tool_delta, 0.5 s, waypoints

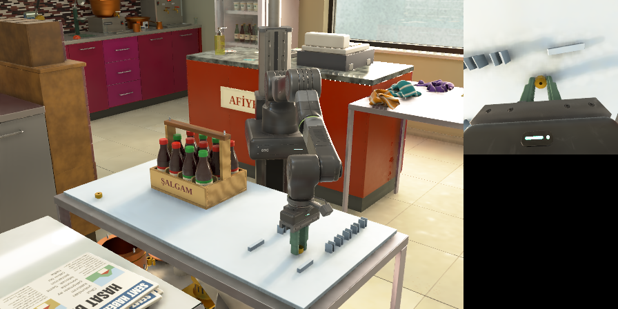R 167 698 1186, 0 100 0, -72 0 -69, 23. Base. Camera 724, -1 34 94, 100 2 0

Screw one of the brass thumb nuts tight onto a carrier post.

R485496433500500492494 B500500500
